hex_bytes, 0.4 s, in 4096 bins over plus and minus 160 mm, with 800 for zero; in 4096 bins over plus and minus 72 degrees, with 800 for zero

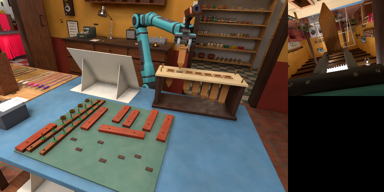R 204 131 808, -25 19 -95, 97 0 -25, 41. Base. Camera 1248, 2 47 88, 100 -4 0

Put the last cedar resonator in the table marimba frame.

8197FE7FE7F27FA7F7AD7800800800
